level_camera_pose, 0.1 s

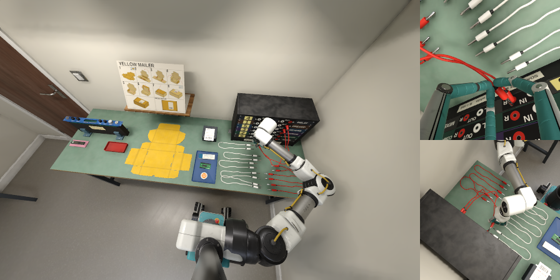R 366 908 490, 19 97 13, -38 -5 93, 0, tips 0 -2 199, 10 7 199, -4 3 201. Base. Camera 1861, 0 86 51, 100 0 0
R592727372519597513462495593000t500500500i500500500m500500500 B500500500

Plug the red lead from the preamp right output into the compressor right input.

R592727374522597515472492596012t500515494i485490493m521487489
